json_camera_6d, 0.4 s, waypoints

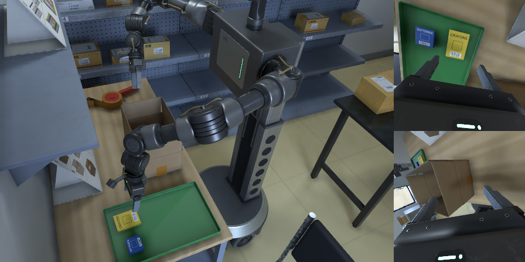R -286 -213 1488, 1 99 13, -37 -12 92, 110. L -243 249 1166, -20 75 63, -43 -64 64, 92. Base. Camera 1123, 6 -73 -68
{"right": {"position": [-0.286, -0.213, 1.488], "rotation": [-0.930, 0.054, -0.363, -0.367, -0.116, 0.923], "gripper": 0.110}, "left": {"position": [-0.243, 0.249, 1.166], "rotation": [-0.883, 0.141, -0.447, -0.426, -0.642, 0.638], "gripper": 0.092}, "base": [0.000, 0.000, 0.000]}

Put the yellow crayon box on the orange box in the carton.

{"right": {"position": [-0.287, -0.213, 1.488], "rotation": [-0.930, 0.055, -0.363, -0.367, -0.114, 0.923], "gripper": 0.110}, "left": {"position": [-0.270, 0.310, 1.191], "rotation": [-0.875, 0.126, -0.467, -0.432, -0.639, 0.637], "gripper": 0.092}, "base": [0.000, 0.000, 0.000]}
